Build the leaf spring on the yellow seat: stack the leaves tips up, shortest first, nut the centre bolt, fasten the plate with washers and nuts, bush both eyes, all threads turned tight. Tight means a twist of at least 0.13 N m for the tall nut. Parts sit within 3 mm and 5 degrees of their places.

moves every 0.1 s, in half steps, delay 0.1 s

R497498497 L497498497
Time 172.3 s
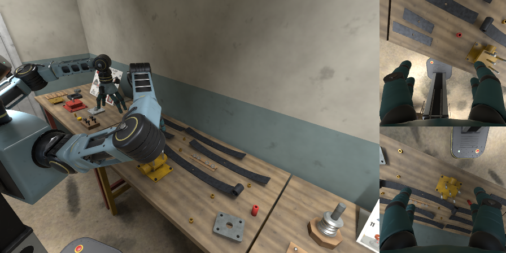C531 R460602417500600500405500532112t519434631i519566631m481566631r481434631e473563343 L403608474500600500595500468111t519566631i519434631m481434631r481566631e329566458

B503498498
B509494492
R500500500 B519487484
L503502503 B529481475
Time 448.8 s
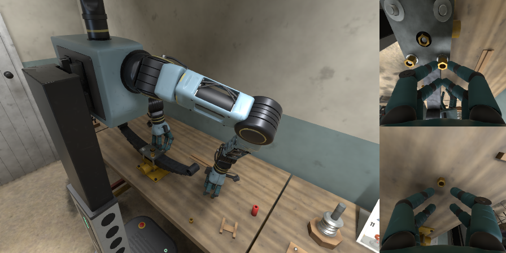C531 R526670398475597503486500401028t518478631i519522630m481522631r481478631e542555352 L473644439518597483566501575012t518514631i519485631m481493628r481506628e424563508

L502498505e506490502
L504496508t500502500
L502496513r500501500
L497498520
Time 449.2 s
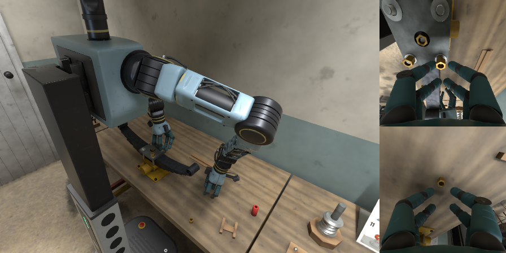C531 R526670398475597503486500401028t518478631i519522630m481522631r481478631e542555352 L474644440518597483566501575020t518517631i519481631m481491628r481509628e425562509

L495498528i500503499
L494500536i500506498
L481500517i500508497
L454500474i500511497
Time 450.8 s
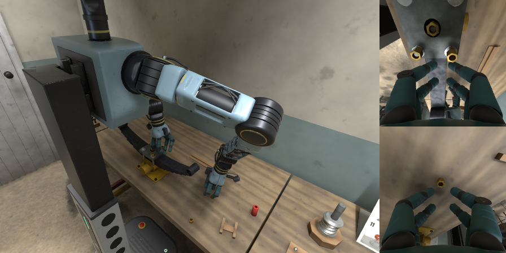C531 R526670398475597503486500401028t518478631i519522630m481522631r481478631e542555352 L474644434518597484566500575018t518517630i519482631m481485630r481515630e428564506

L493500525t501502501m500498501r500502501
L474500508t501503501
L467500510m500498501r500502501
L470500519e482488515
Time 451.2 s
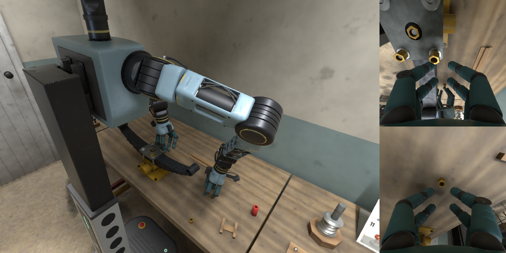C531 R526670398475597503486500401028t518478631i519522630m481522631r481478631e542555352 L477644440518597483566501575021t518517631i519480632m481483630r481517631e426563508

L479500531i500504499
L489500538
L481500517i500508498
L457500472i500510497
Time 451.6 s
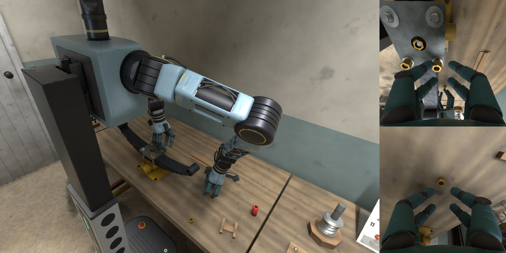C531 R526670398475597503486500401028t518478631i519522630m481522631r481478631e542555352 L473644443518597483565501576026t519518631i519475632m481482631r481518631e422561510

L451500447i500510497
L472500452i500504499
L502498475i500499501
L520498490i500497501e524498487
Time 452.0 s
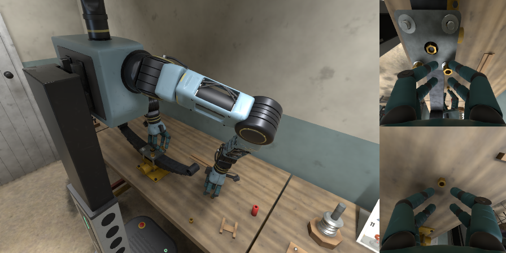C531 R526670398475597503486500401028t518478631i519522630m481522631r481478631e542555352 L468644439518597484566500575018t519519631i519485630m481482631r481518631e422564510

L525500488t499499500
L524498479
L517500468t498497499
L506500458
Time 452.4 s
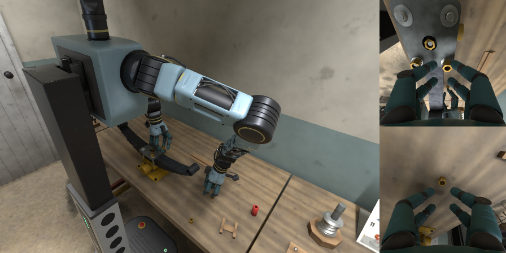C531 R526670399475597503486499401028t518478631i519522630m481522631r481478631e542555352 L471644438518597484565500576023t520522632i519482631m481482631r481518631e425564508

L514500479t499494498
L538500526t499493498
L544498556
L523498548t501500500m500499500r500501500e493480514
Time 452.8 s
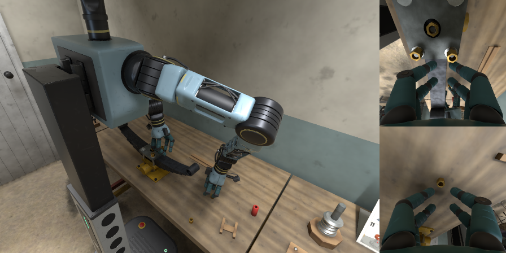C531 R526670398475597503486500401028t518478631i519522630m481522631r481478631e542555352 L474644434518597484566500575019t518518631i519482631m481482631r481518631e427565506

L493500525t501502501
L474500508
L469500510
L470500519
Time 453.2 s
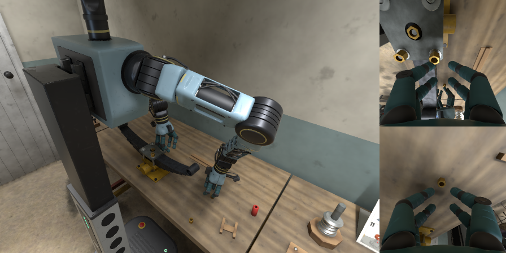C531 R526670398475597503486500401028t518478631i519522630m481522631r481478631e542555352 L477644440518597483566501575022t518518631i519480631m481482631r481518631e426563508

L479500531i500504499
L489500538i500506499
L481500517i500508498
L457500472i500510498
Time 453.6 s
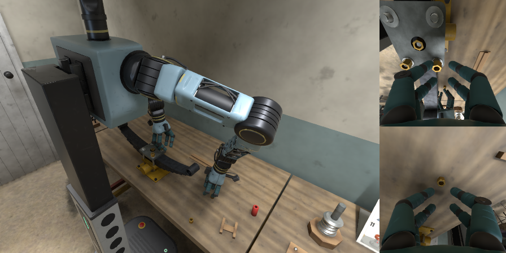C531 R526670398475597503486500401028t518478631i519522630m481522631r481478631e542555352 L473644443518597483566501576026t519518631i519475632m481481631r481519631e422562510

L451500447i500510498e506518489
L471500454i500504499
L502498475i500499500
L520500490
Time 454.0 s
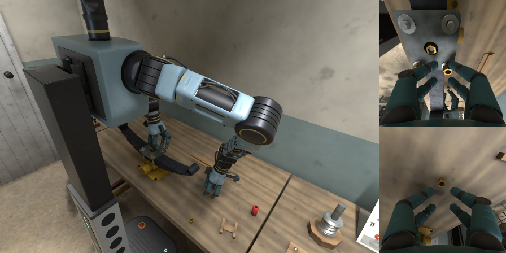C531 R526670399475597503486500401028t518478631i519522630m481522631r481478631e542555352 L468644440518597483566501575018t519518631i519484631m481481631r481519631e422564510

L525500488i500497500
L522500478
L516500467t499497499i500499500
L506500458t499495499
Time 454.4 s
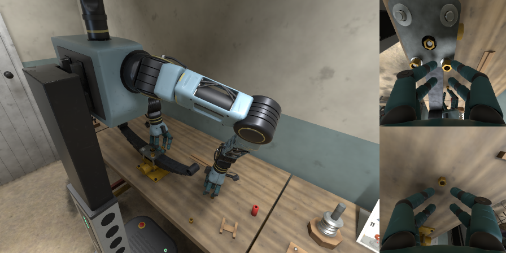C531 R526670399475597503486499401028t518478631i519522630m481522631r481478631e542555352 L471644438518597484565500576023t519522632i519482631m481481631r481519631e425564508

L513500481
L538498526t499493498
L543498553t500495498e498478512
L524498546t500499500
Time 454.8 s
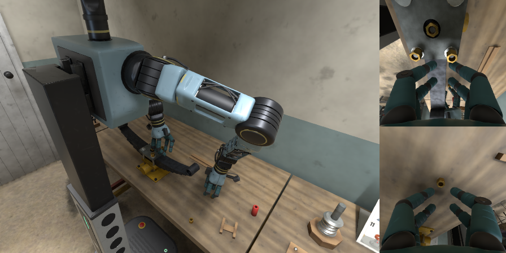C531 R526670398475597503486500401028t518478631i519522630m481522631r481478631e542555352 L474645434518597484566500575020t518519631i519482631m481481631r481519631e427565506

L493500525t501502501
L473500510
L469500510i500501500
L470500519t500501500i500502500
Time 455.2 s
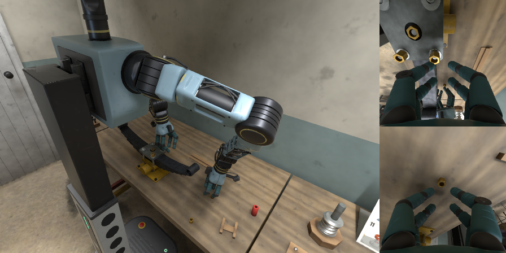C531 R526670398475597503486500401028t518478631i519522630m481522631r481478631e542555352 L478644440518597483566501575021t518517631i519480631m481481631r481519631e426563508

L479500531i500504499
L489502538i500506499
L481500517i500508498
L457500472i500510498e496508499
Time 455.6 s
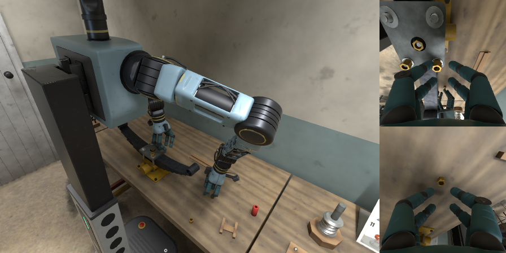C531 R526670398475597503486500401028t518478631i519522630m481522631r481478631e542555352 L473644443518597483566501576026t519518631i519475632m481481631r481519631e422562510

L445500445i500510498
L452500449i500504499
Li500499500
Li500497500
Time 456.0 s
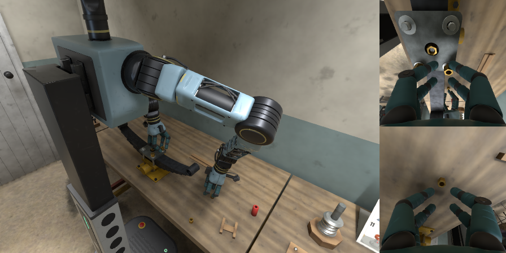C531 R526670398475597503486500401028t518478631i519522630m481522631r481478631e542555352 L467645439518597483566500575017t519519631i519485630m481481631r481519631e421564510

Li500497501
hold
hold
hold
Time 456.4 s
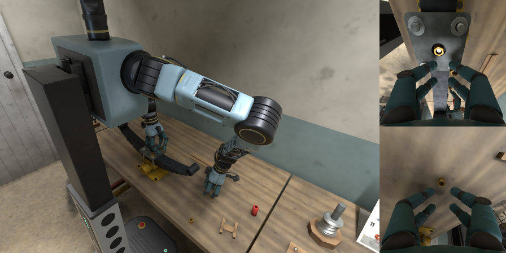C531 R526670398475597503486500401028t518478631i519522630m481522631r481478631e542555352 L466645438518597483566501575020t519519631i519482631m481481631r481519631e421565510

L510498501
L522500503
L531500502
L535498497t499503501
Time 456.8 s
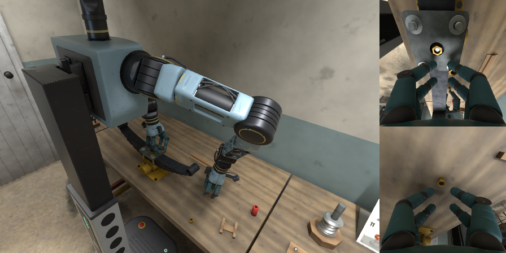C531 R526670398475597503486500401028t518478631i519522630m481522631r481478631e542555352 L467645438518597483565501576018t519516630i519482631m481481631r481519631e422565509

L534498486t499506502
L531498473t498507502
L519500458t498503501
L510500459t498499500
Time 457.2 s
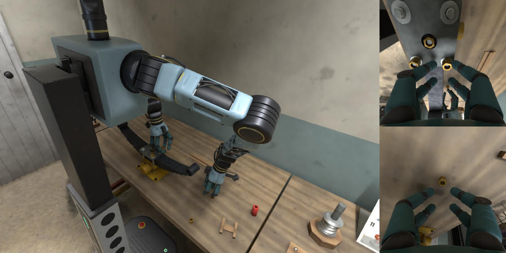C531 R526670399475597503486499401028t518478631i519522630m481522631r481478631e542555352 L472645437518597484565501576025t519523632i519482631m481481631r481519631e424565508

L525498500t498496499e515494493
L544498545t499496499e506478506
L534498556t500497499
L508500537t501498500
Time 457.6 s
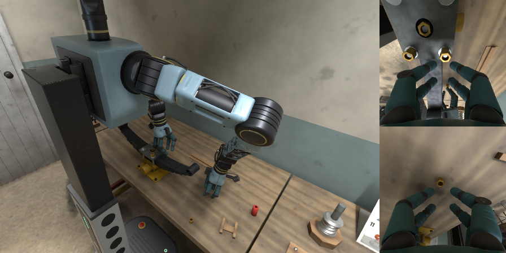C531 R526670398475597503486500401028t518478631i519522630m481522631r481478631e542555352 L477645437518597484566500575022t517520631i519482631m481481631r481519631e427565506

L482500515t501499500
L470500509
L467500516i500504499
L473500524i500505498
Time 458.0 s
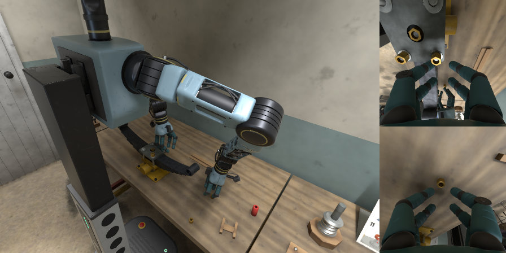C531 R527670398475597503486500401028t518478631i519522630m481522631r481478631e542555352 L476645440518597483565501576025t518519631i519478632m481481631r481519631e425563508

L484502535i500506498
L489502532i500508497
L470500496i500510497
L450500455i500510497e500514494
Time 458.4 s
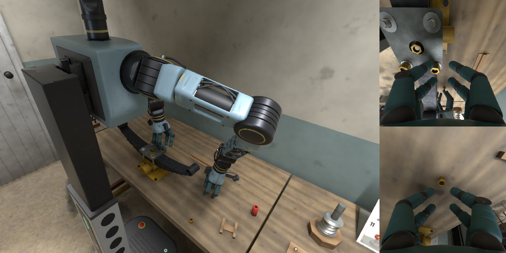C531 R526670399475597503486500401028t518478631i519522630m481522631r481478631e542555352 L473645444518597483565501576026t518519631i519476632m481481631r481519631e421562511

L460500446i500508498e512518485
L487500464i500500501
L512498483i500497501
L524498491
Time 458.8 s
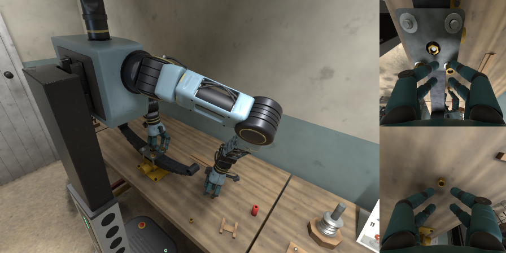C531 R526670398475597503486500401028t518478631i519522630m481522631r481478631e542555352 L468645439518597484565500576019t519520632i519485630m481481631r481519631e422564509

L525500483t499498499i500497501
L520500473t499497499
L511500462
L506498464t499494499
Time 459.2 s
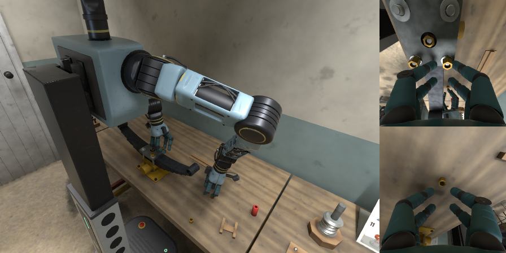C531 R526670399475597503486499401028t518478631i519522630m481522631r481478631e542555352 L472645437518597484566500576025t519523632i519482631m481481631r481519631e425565507

L525498502t499493498
L546498545t500493498
L536500555t500497499
L508500537t501501501e491484514
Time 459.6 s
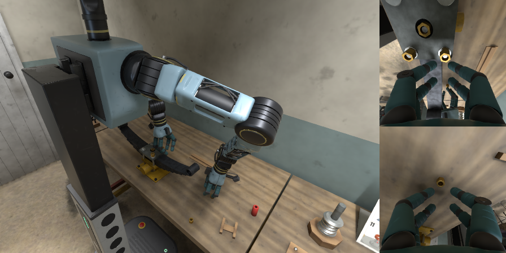C531 R526670398475597503486500401028t518478631i519522630m481522631r481478631e542555352 L477645437518597484566501575018t518516630i519482631m481481631r481519631e427565506

L480500514
L470500509t500502501
L468500514i500503499
L474500525t500501500
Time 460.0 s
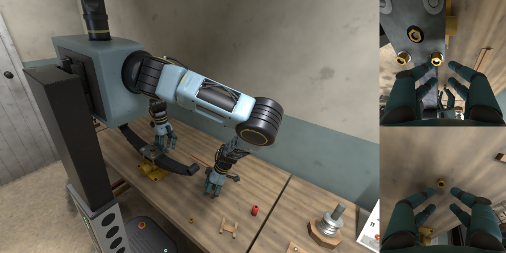C531 R526670398475597503486500401028t518478631i519522630m481522631r481478631e542555352 L476645440518597483565501576024t519518631i519478632m481481631r481519631e425564508

L484500535i500506498
L489500532i500508498
L470500496i500510497
L450500455i500510497
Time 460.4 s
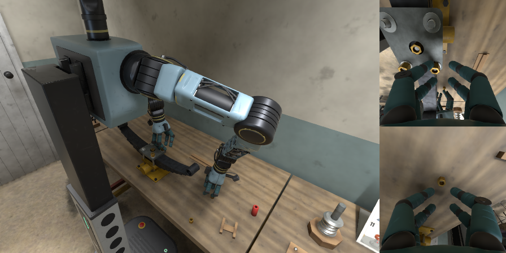C531 R526670399475597503486500401028t518478631i519522630m481522631r481478631e542555352 L473645445518597483565501576025t519519631i519477632m481481631r481519631e421563511

L460500446i500508498
L485500463i500500501e518510485
L513498486i500497501
L524500491
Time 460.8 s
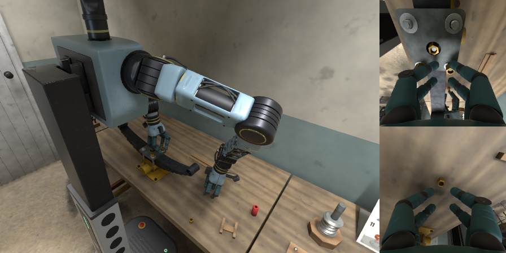C531 R526670398475597503486500401028t518478631i519522630m481522631r481478631e542555352 L468645439518597484565500576018t519520631i519485630m481481631r481519631e421565509

L527500484
L522500474t499498500
L511498462t498496499
L506498464
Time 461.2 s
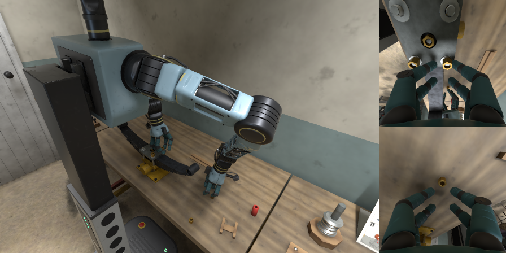C531 R526670399475597503486499401028t518478631i519522630m481522631r481478631e542555352 L472645438518597484565500576024t519523632i519482631m481481631r481519631e425565507

L525498500t499493498
L544500543t500493498
L536500555t501498499
L508500537t501501500
